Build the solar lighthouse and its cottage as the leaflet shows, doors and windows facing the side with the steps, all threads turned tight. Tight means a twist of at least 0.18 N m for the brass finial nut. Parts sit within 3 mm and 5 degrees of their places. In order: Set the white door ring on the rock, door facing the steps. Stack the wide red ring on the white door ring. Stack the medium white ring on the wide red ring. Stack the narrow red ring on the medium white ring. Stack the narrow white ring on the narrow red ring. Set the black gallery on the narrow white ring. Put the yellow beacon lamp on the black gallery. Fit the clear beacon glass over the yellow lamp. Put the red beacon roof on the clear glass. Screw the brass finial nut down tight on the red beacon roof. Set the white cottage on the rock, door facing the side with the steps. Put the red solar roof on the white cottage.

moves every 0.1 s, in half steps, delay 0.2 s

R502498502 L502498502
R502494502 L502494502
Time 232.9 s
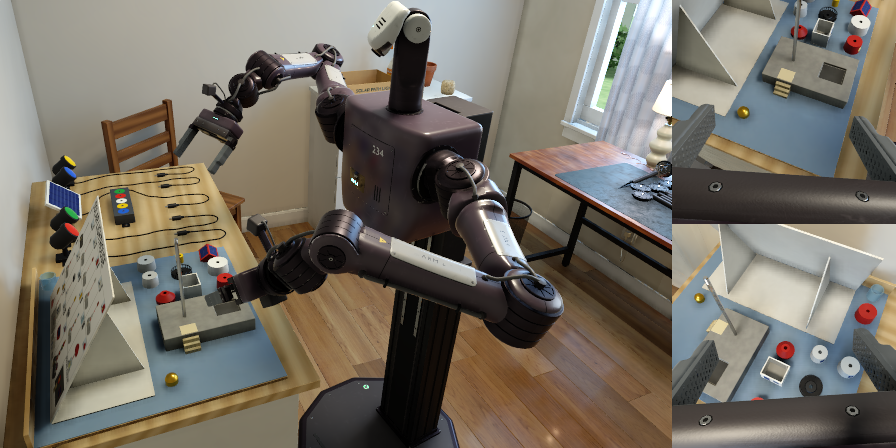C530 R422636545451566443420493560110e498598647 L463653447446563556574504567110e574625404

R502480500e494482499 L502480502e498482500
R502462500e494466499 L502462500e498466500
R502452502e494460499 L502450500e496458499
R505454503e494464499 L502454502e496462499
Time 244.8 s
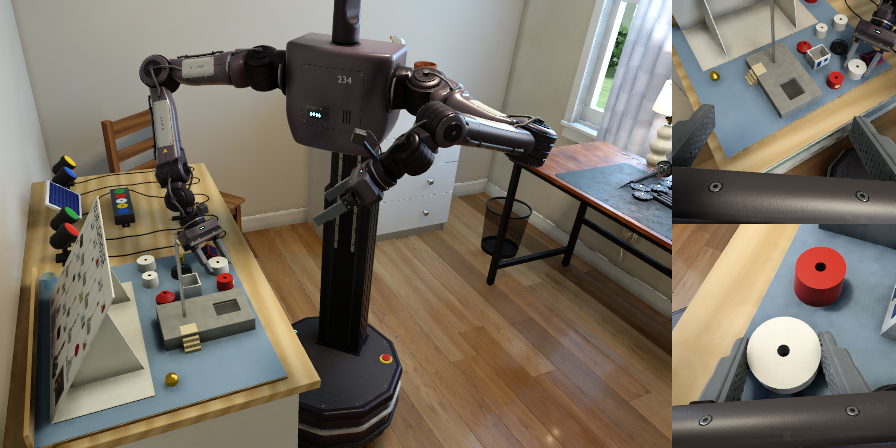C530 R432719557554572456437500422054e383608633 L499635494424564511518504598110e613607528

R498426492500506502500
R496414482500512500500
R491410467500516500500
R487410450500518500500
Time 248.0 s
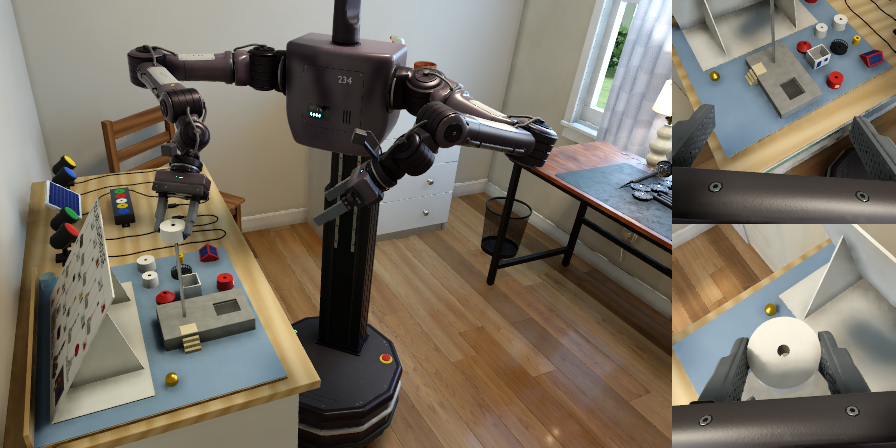C530 R421655495491572431401500514054e384595605 L499635494424563511518504598110e613607529

R503502503
R503504505
R503508505
R501512504
R501518504
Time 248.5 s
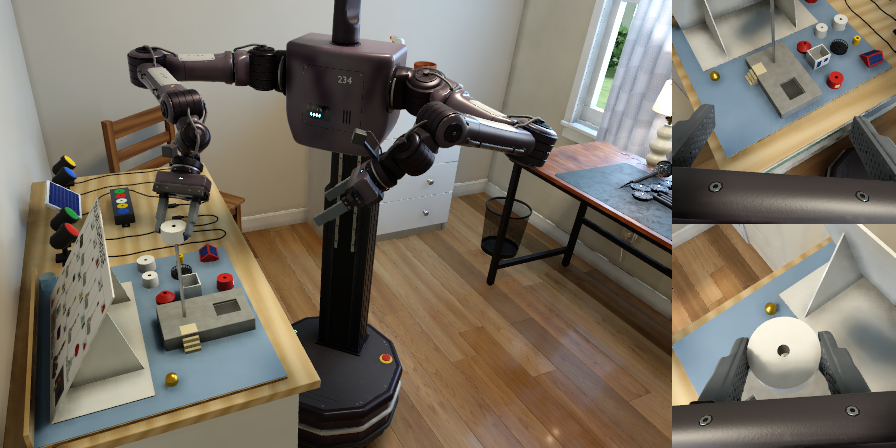C530 R421656496490572431401500514054e384596605 L499636494424563511518504598110e613607529

R499522504
R498528502
R498534502500504502500e505508487
R499548504500516502500e508510472
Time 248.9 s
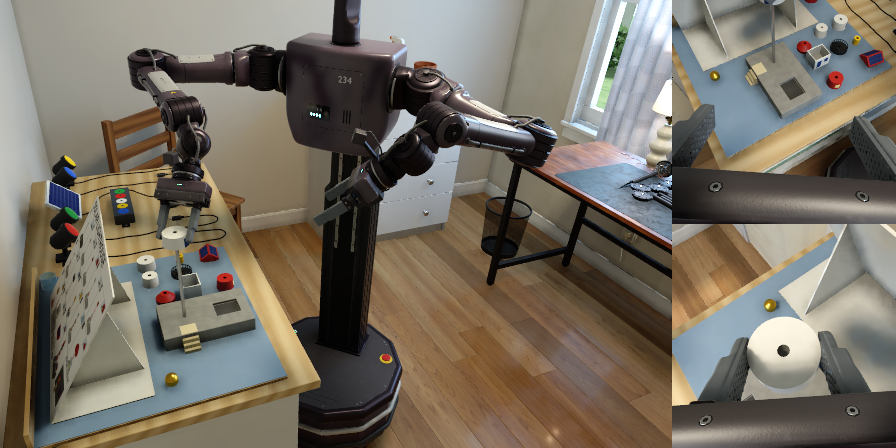C530 R421661496491572431401501514054e384598605 L499636494424563511518504598110e613607529

R497558503500528500500
R497564503500532500500
R497564503500534500500
R497564503500534500500
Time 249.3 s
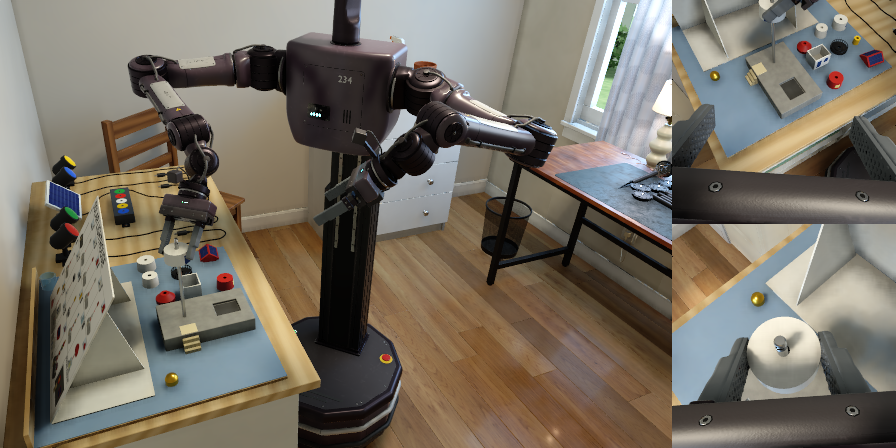C530 R421674496478572434405500531054e386602598 L500636494424563511518504598110e613607529

R497564505500534500500
R497562505500534500500
R497562505500534500500
R497564505500534500500
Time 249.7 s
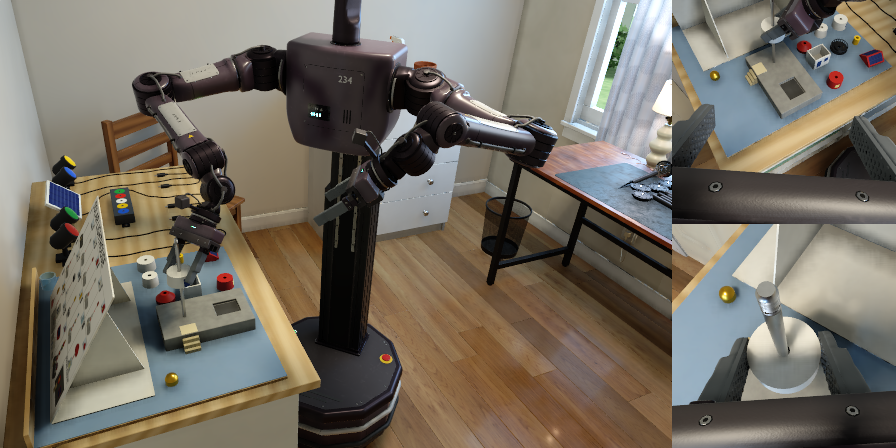C530 R420688496462572442416500555054e393611587 L500636494424563511518504598110e613607529

R497564505498534500500
R497562505498534500500
R497560505500532500500e552548466
R497548505500520500500e535528476
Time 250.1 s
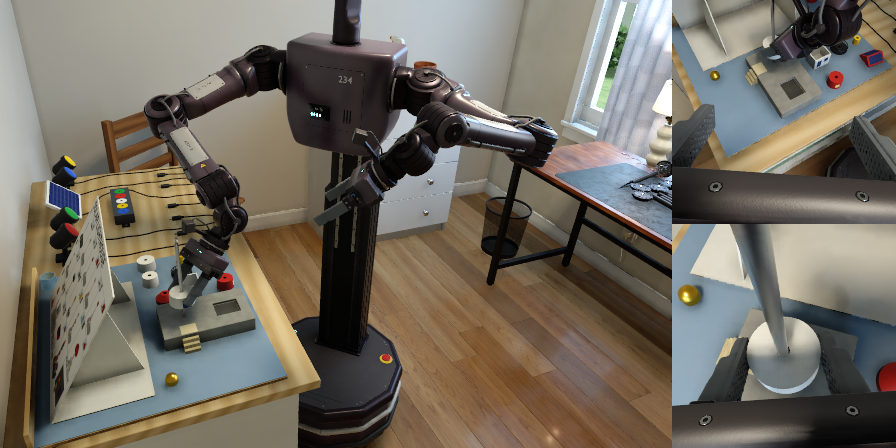C530 R420702496448572454434500575054e402623578 L500636494424563511518504598110e613607529

R499530504
R499512504
hold
R498500502
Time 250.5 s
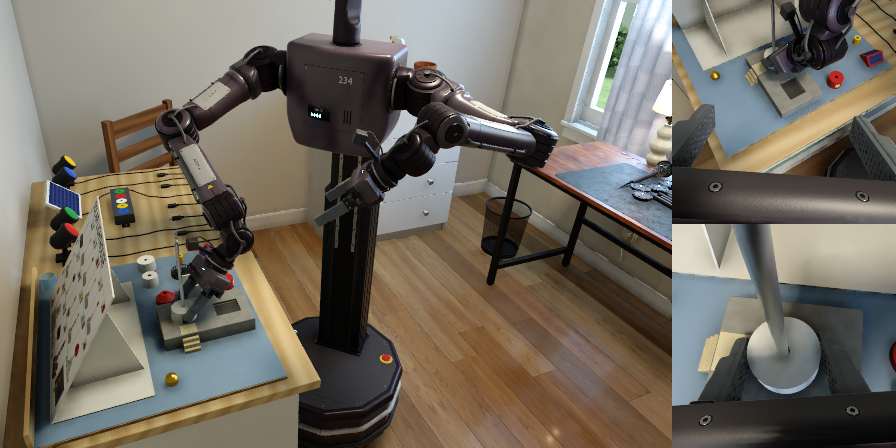C530 R420710497444572459441500581054e407627576 L500636493423563511518504598110e613607529

hold
R498500502500500500520
hold
hold
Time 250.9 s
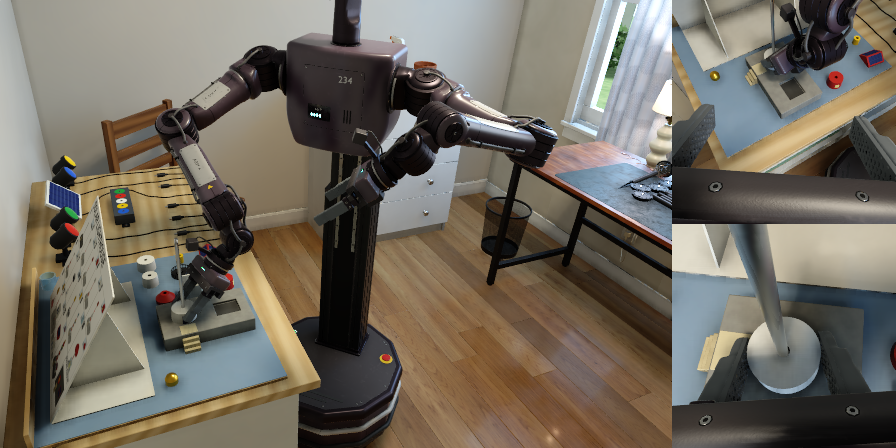C530 R420710497444572459441500581054e407627576 L500635494423563511518504598110e613607529

hold
hold
hold
hold
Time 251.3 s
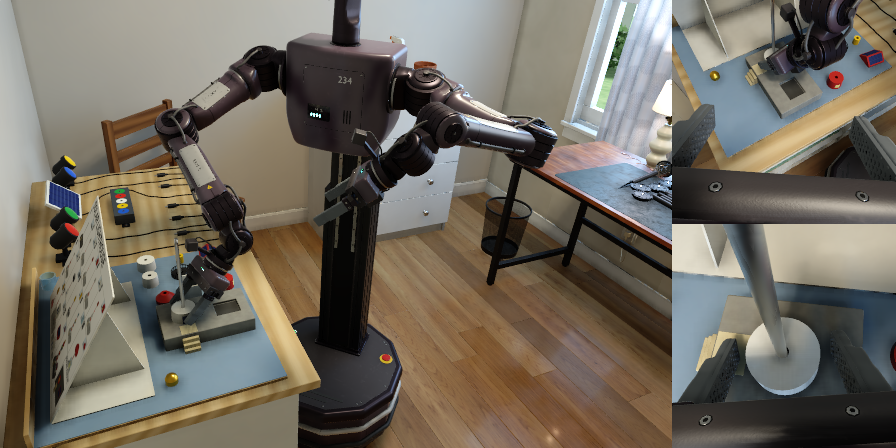C530 R419710497444572459441500581074e407627576 L500636494423563511518504598110e613607529

hold
R520492518
R539486536502500498500
R543480562505504493500
R536476576508508488500e504502499
R514480571508508490500e495442468
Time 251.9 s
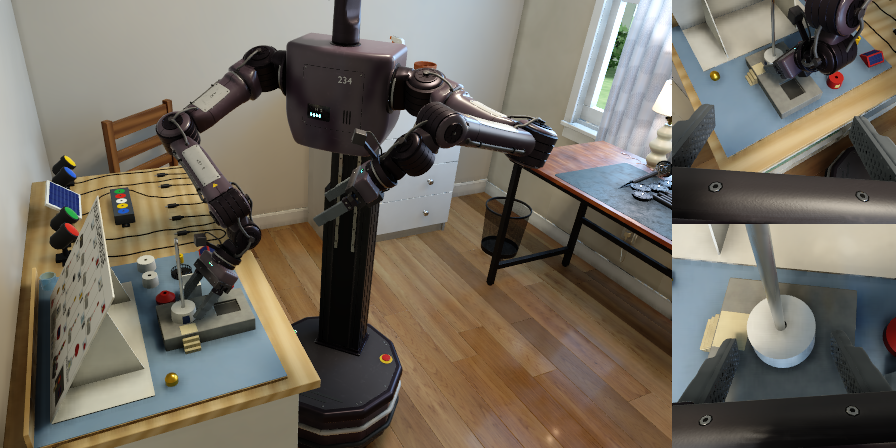C530 R426708504446574460441500581074e407631578 L500636493423563511518504598110e613607529

R489484558506508492500e486424473
R477490554506508492500e476440495
R476492557508508490500e472458512
R460490569509508488500e460448530
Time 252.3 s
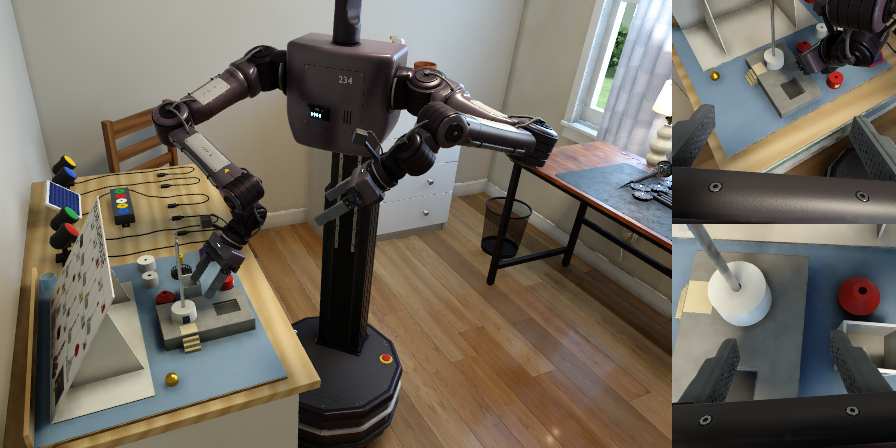C530 R427705517449579467446501584074e404619575 L500636493423563511518504598110e613607529

R440490579509510488500e441448556
R425496576509510486500e439458582
R417502570509510486500
R413502559507510486500
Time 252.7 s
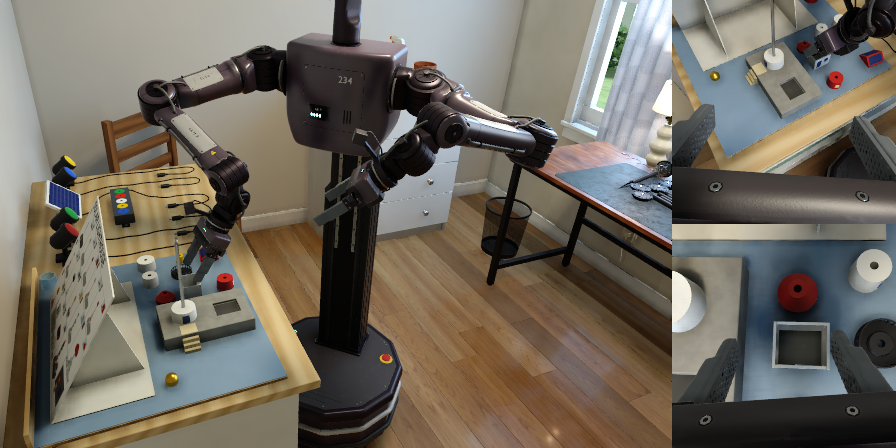C530 R415703533455586475452500588074e392609587 L500635494423563511518504598110e613607529

R410504553505508487500
R408502548506506488500
R406500546506508488500
R405496540506508488500
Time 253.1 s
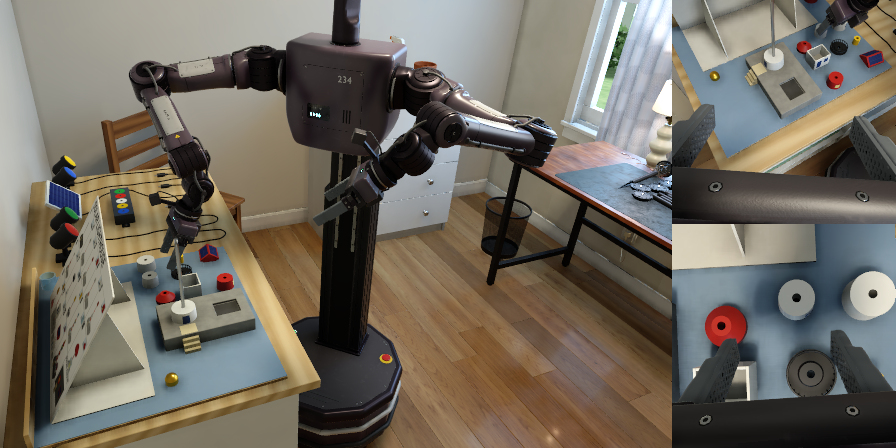C530 R396704545463591482457500590074e383605611 L499635494424563511518504598110e613607529

R404492538506508488500
R404488530506508488500
R403484524505508487500
R403478516505508487500
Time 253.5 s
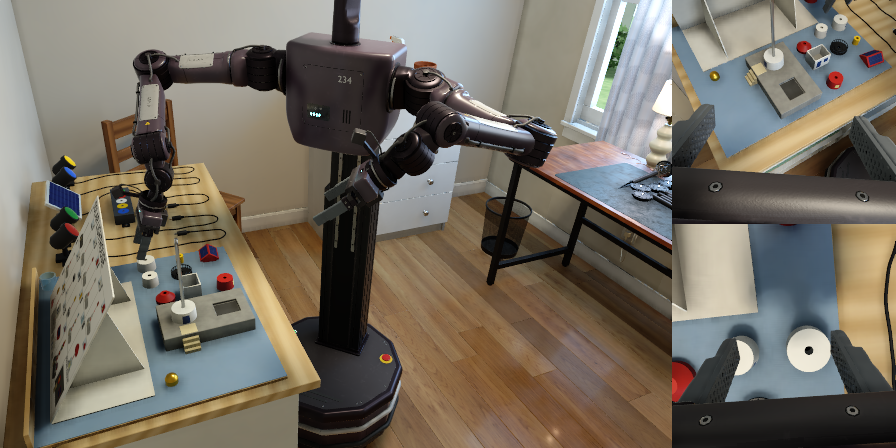C530 R374703553470595488463500593074e382602626 L499635494424563511518504598110e613607529

R405472505505510485500e498488484
R408470492506510482500
R410468482507510484500
R421472477507512484500
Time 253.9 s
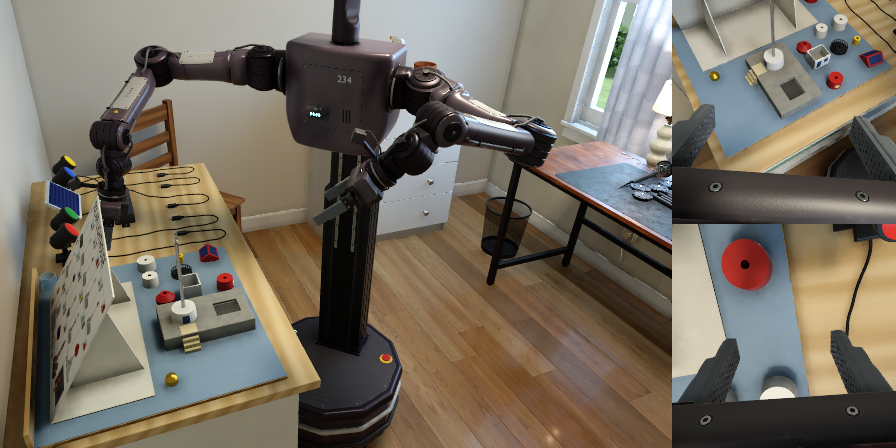C530 R353698554482598494470500595074e382600625 L499635494424564511518504598110e613607528

R433474474506512482500e516496400
R445482476505510485500e522496388
R459490481503510487500e530506389
R472496484502508491500e540522395
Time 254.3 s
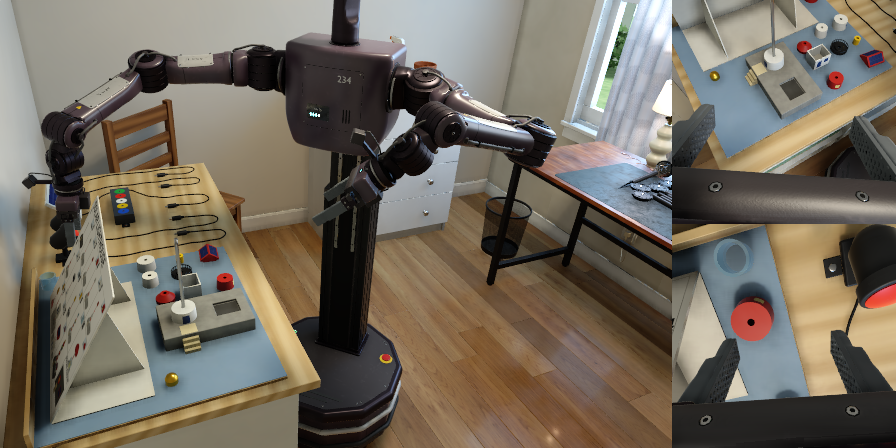C530 R337693549495600499477500597074e384599605 L499636494424564511518504598110e613607529

R485494489501504496500e533520427
Re517510467
hold
hold
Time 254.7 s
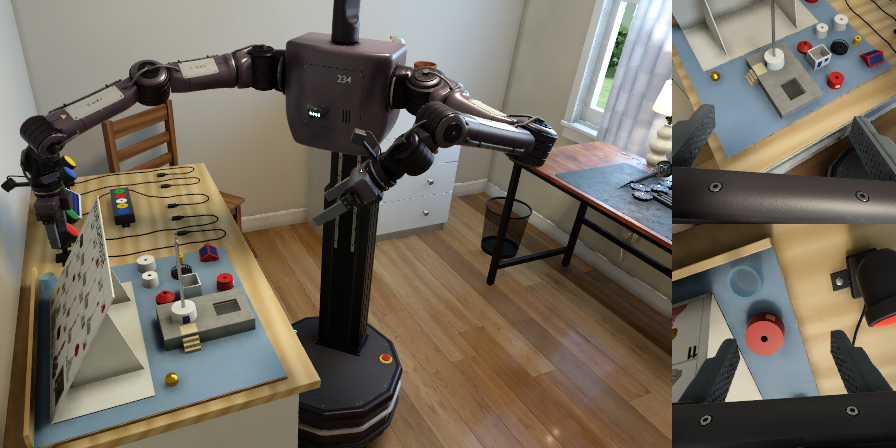C530 R333693545501600500480500598074e389602591 L499636493424564511518504598110e613607529

hold
hold
R507500503
R509498504
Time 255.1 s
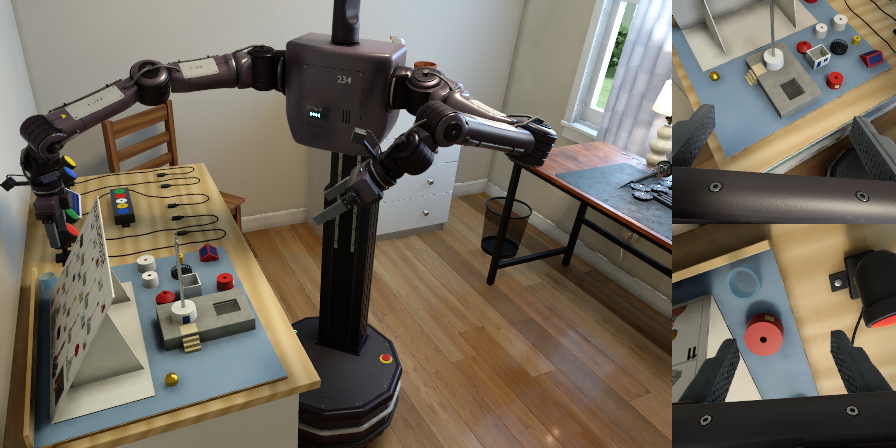C530 R333693546500600500481500598074e389602591 L499635494424564511518504598110e613607529

hold
hold
hold
hold
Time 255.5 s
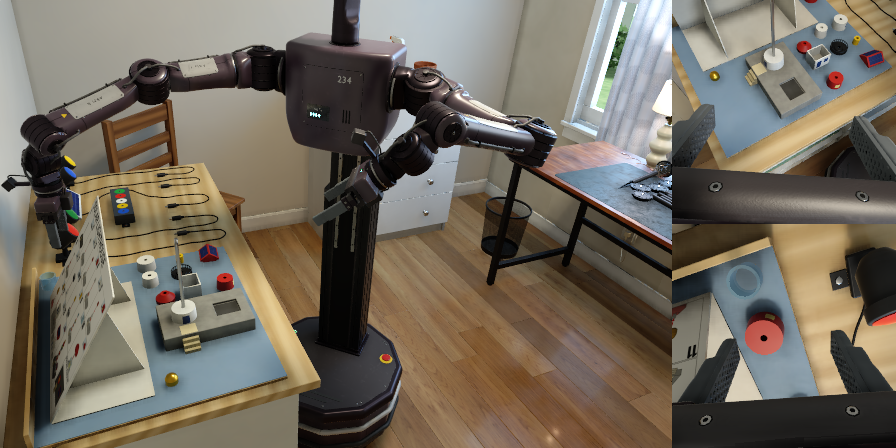C530 R333693546500600500481500598074e389601592 L499635494424564511518504598110e613607529

R516518509498500509491
R528530514496500519500
R528522522494500528500
R527514527493500532500e482504594
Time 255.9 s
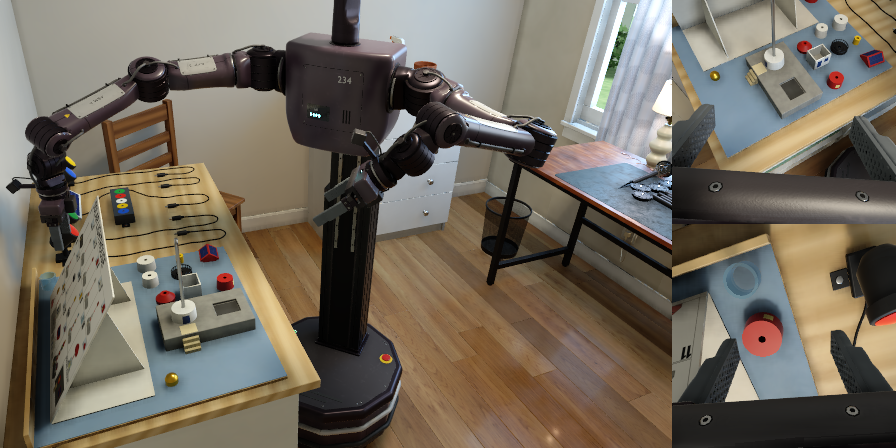C530 R336697547493600499481499598074e385600602 L499636493424564511518504598110e613607529

R530510524491500535500
R531510518491500535500
R530510507491500535500
R529512500493500534500
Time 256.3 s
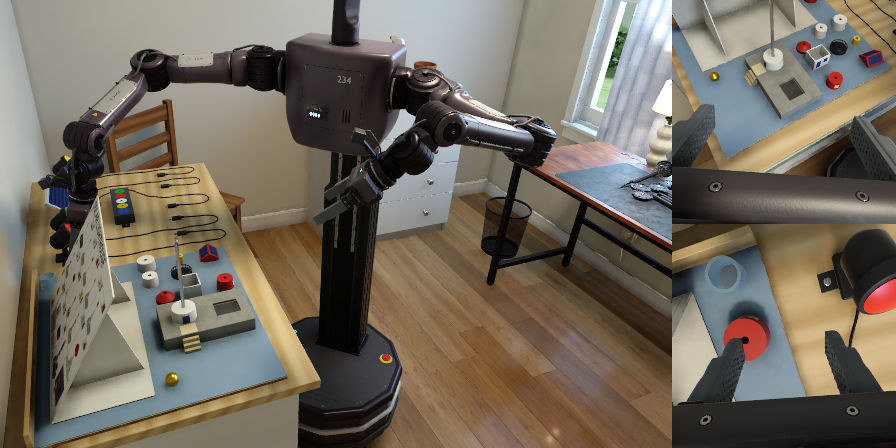C530 R341700552468595494481500598065e382601621 L499635494424564511518504598110e613608529

R524514486493500534500
R514520472493498534500
R502532456493498532500
R492544446493500530500
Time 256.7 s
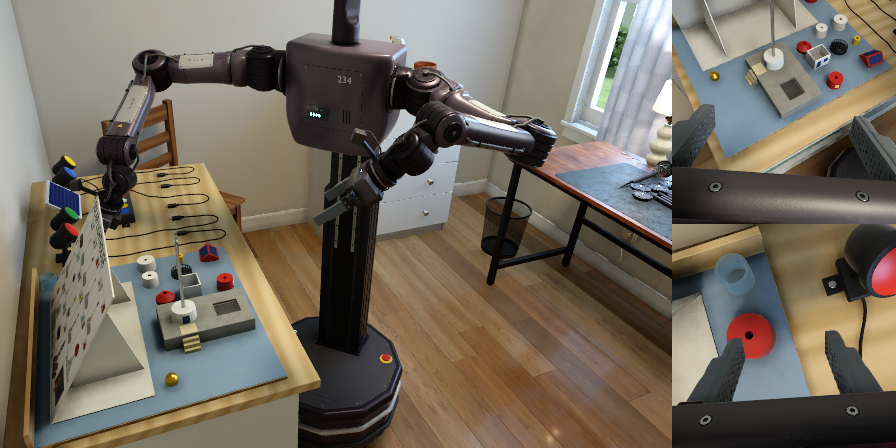C530 R346703549445583489481500598065e382603620 L499635494424564511518504598110e613608528

R487552460495500522500
R485554481498500511500
R487544497
R490532502
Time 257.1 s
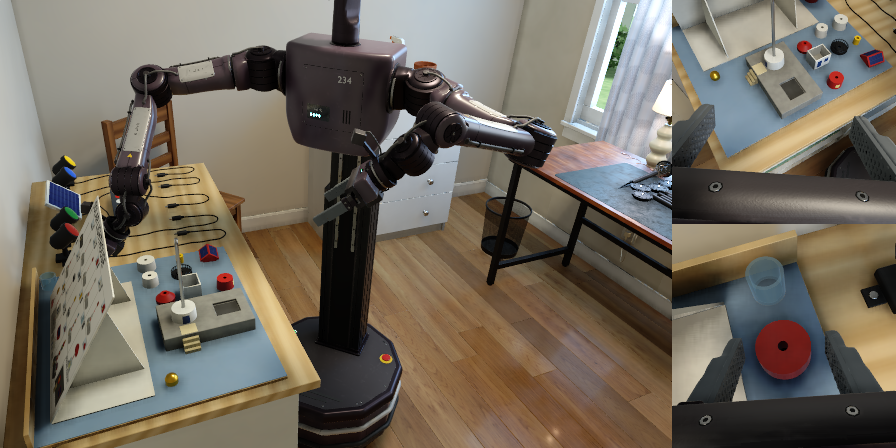C530 R343715540432572487481500598065e385611607 L499636493424564511518504598110e613607528

R494518501
hold
hold
hold
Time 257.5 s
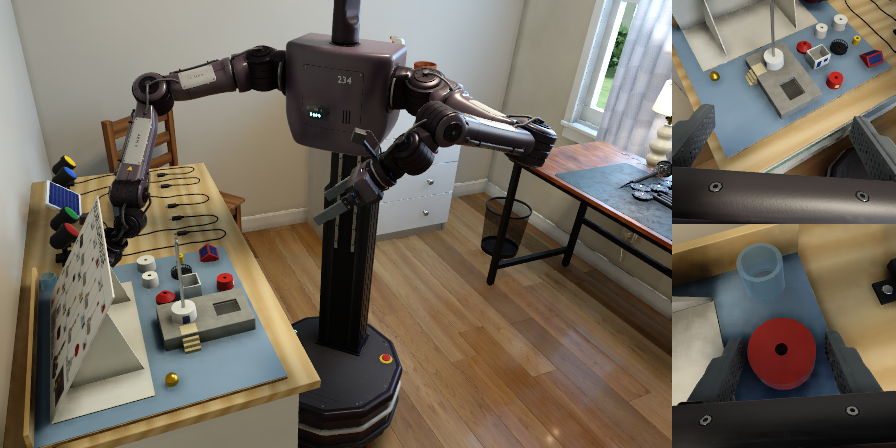C530 R341719540432572487481500598065e386613605 L499635494424564511518504598110e613607529

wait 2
R500496502
hold
R500496500
hold
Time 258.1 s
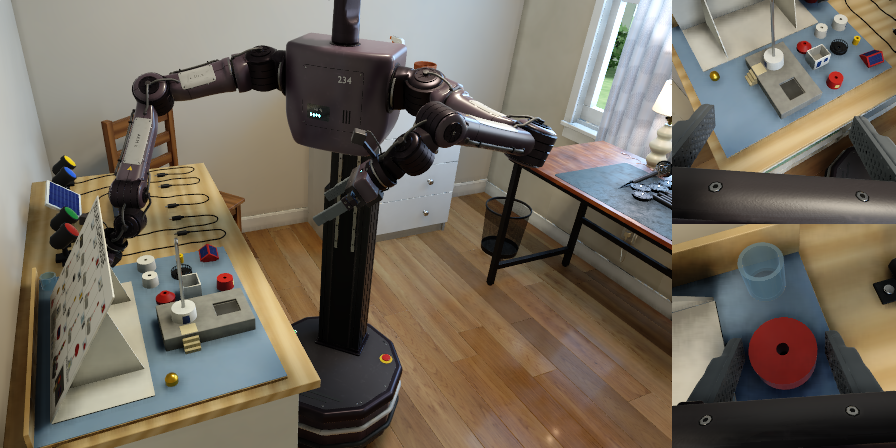C530 R341719540432572487481500598065e386613605 L499635494424564511518504598110e613607529

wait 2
R500498502500500500460
R500498502500500500460
R502498502498500500460
hold
R501498504
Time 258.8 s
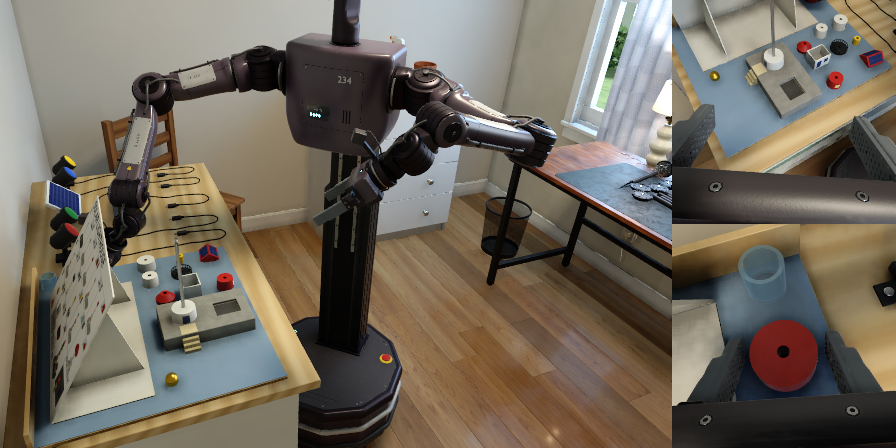C530 R341719540432572487481500598065e386613605 L499635494424564511518504598110e613607529

R500498502500500500460
R500498502500500500490
R500498502500500500490
R502498502500500502490
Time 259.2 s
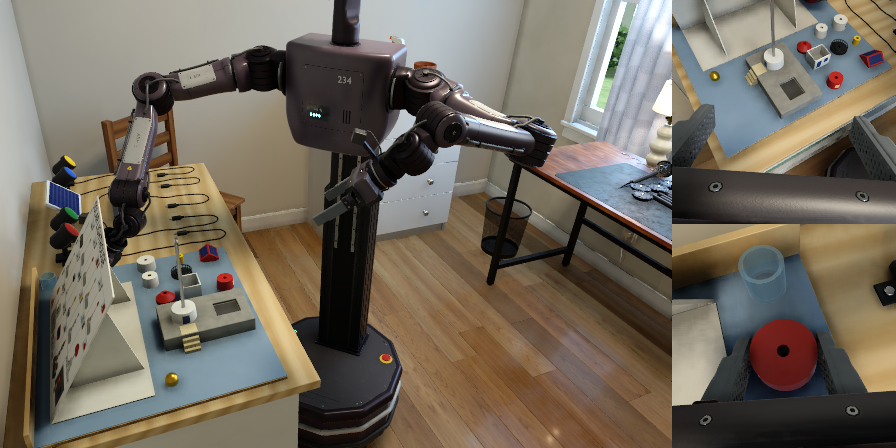C530 R341719540432572487481500598051e386613605 L499635494424564511518504598110e613607529

hold
R502498502500500500500
hold
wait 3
R500474502
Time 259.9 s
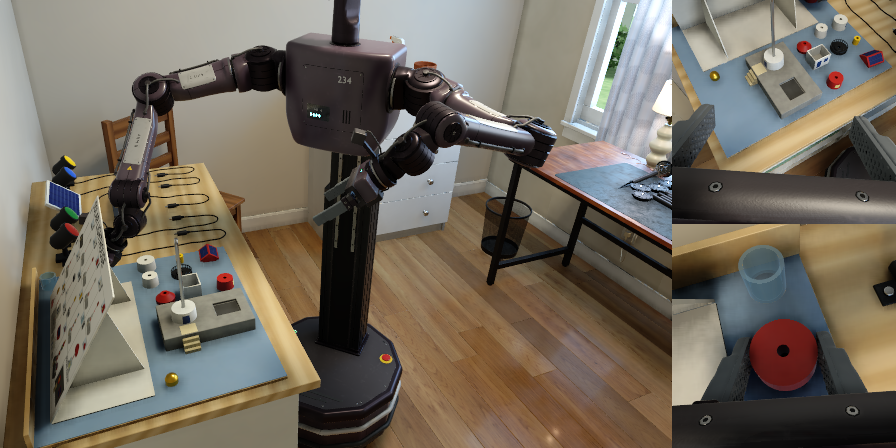C530 R341719540432572487481500598051e386613605 L499635494424564511518504598110e613607529

R503450503500498500500e491472514
R510434506500490500500
R523432509500482500500
R543444517500474500500
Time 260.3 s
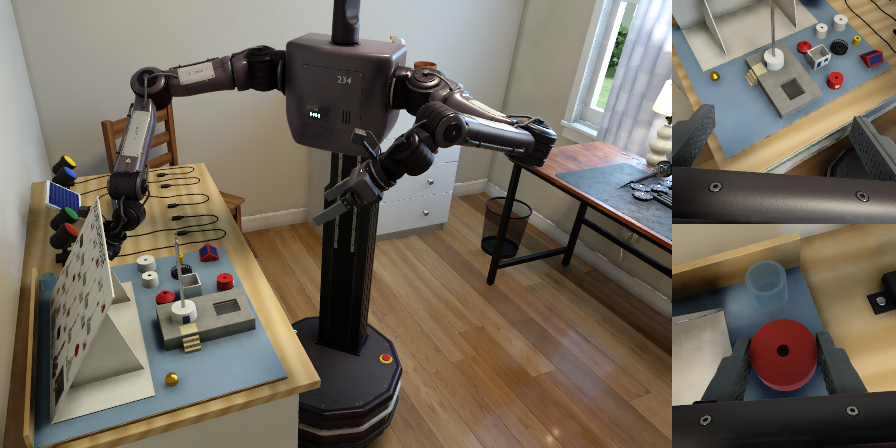C530 R342710540432572484478500597051e384608610 L499635494424564511518504598110e613607529

R564456520500468500500
R577462522500466500500
R582464518500464500500
R584464510500464500500
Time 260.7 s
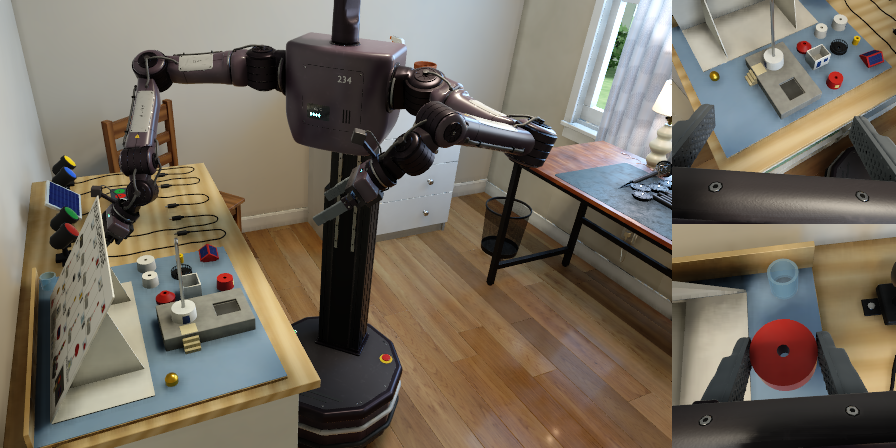C530 R355700544438572470456500590051e382602627 L499635494424563511518504598110e613607529

R582458500498464500500
R577452489498464500500
R575446477500464500500
R572440465500464500500
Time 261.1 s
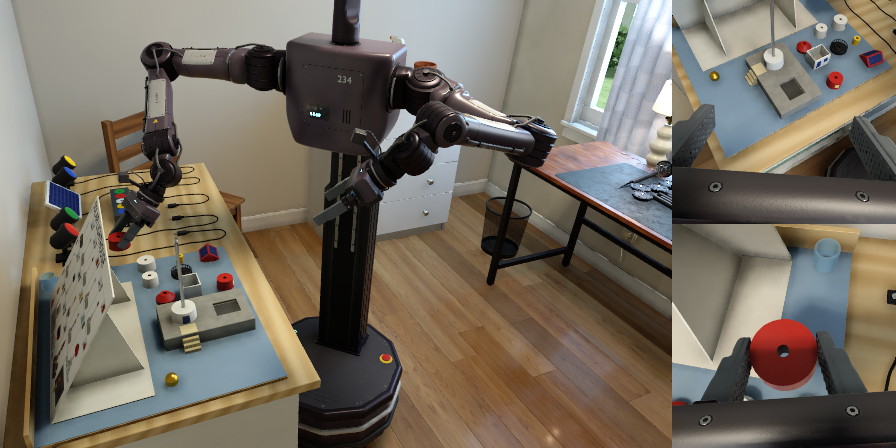C530 R373691544448572454434500575051e384600641 L499635494424564511518504598110e613607528

R570436455500464500500
R566434448500466500500
R563434445500466500500
R561432443500464500500
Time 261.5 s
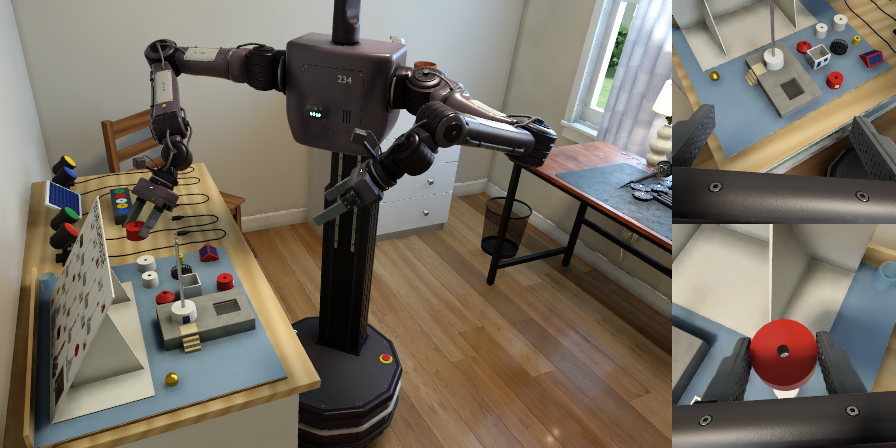C530 R388677534462572442416500554051e384599642 L499635494424564511518504598110e613607528

R559432442500464500500
R557436442500466500500
R555440444500466500500
R555444444500464500500
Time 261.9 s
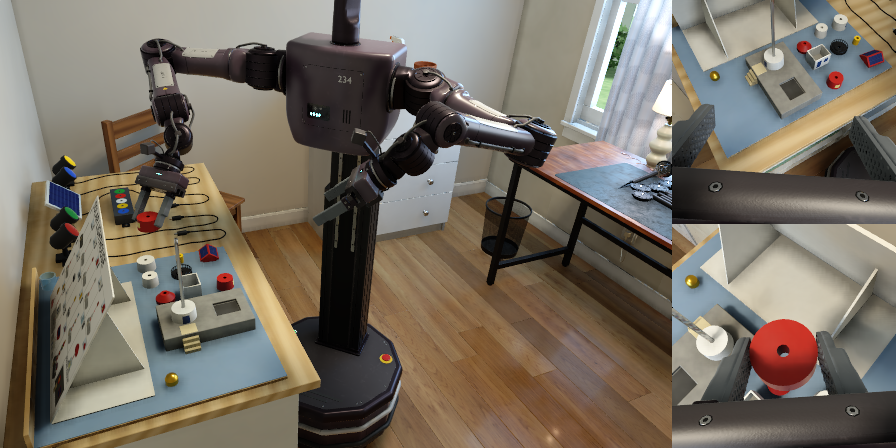C530 R400663521479572434405500530051e383597634 L499635494424564511518504598110e613607528

R553448443500464500500
R551456445498464500500
R552466447498464500500e502482444
R548484450500466498500e504484444
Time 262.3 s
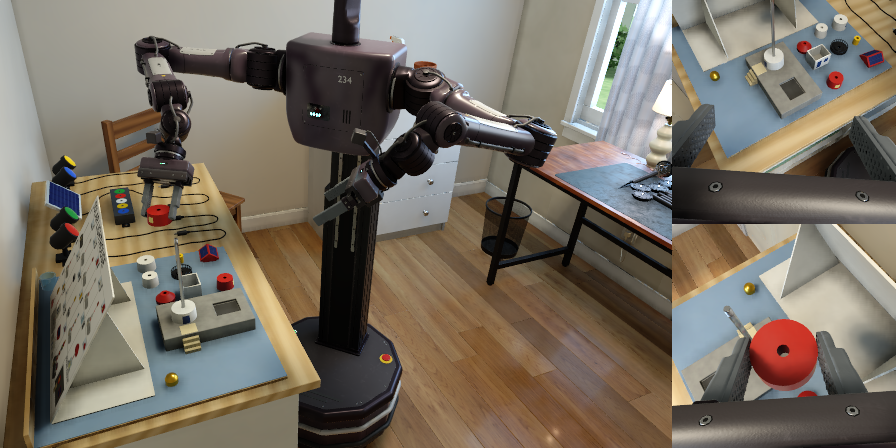C530 R412652508498572431400499503051e382593624 L499636494424564511518504598110e613607529

R545498453500466498500e506492443
R535518465500470500500e503500460
R522526481498476500500e505504468
R511520493498486500500
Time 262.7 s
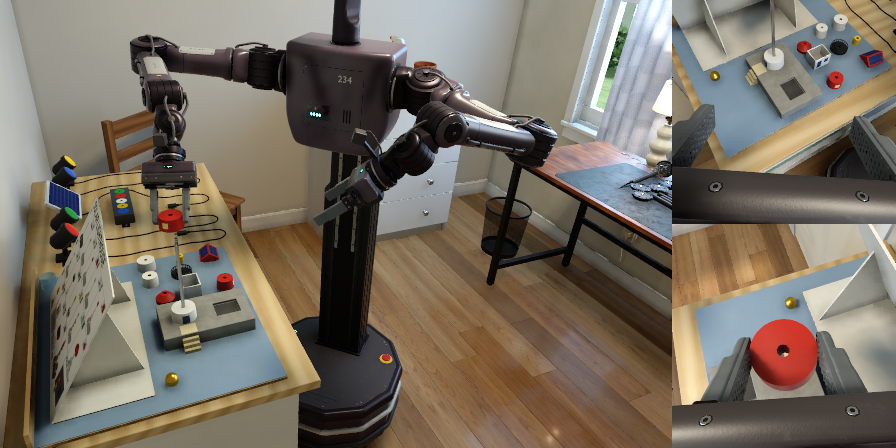C530 R421652497515572433403500478051e383591614 L499635493424563511518504598110e613607529

hold
hold
hold
R500508502
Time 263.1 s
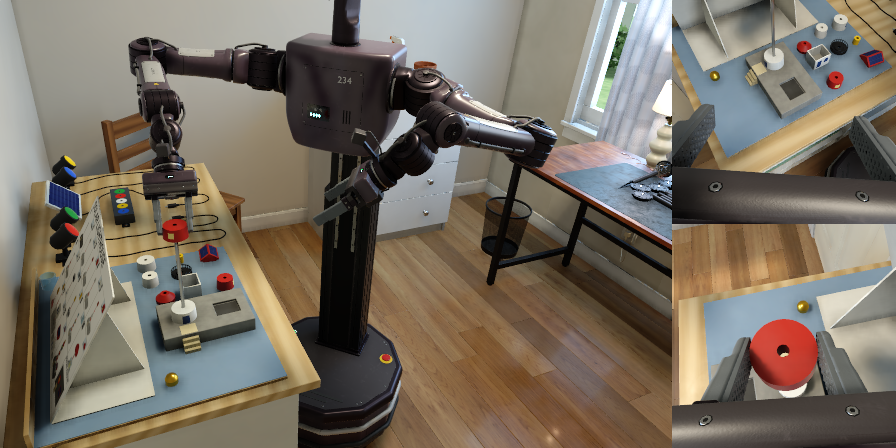C530 R422655496519572433404499472051e383592613 L499635494424564511518504598110e613607529

R498518500
R498522500
R500520502
R500526502
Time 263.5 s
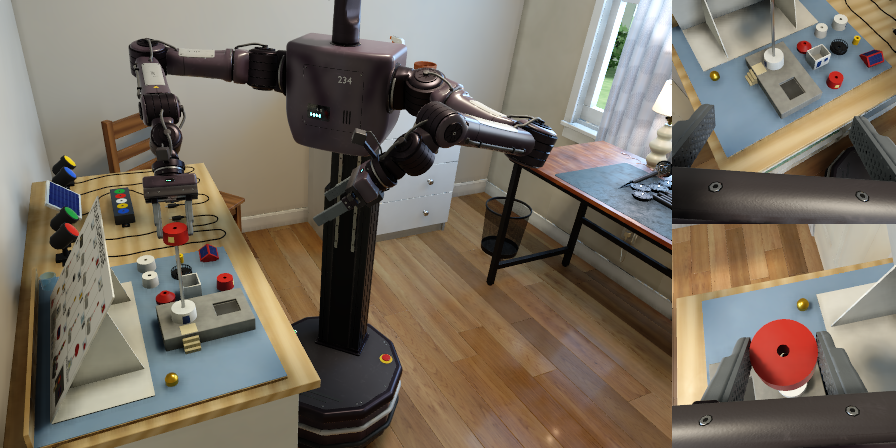C530 R422658496519572433404500472051e383593612 L499636494424564511518504598110e613608529

R500534502500498500500
R503554503500486500500
R505572503500472500500
R503580503500466500500
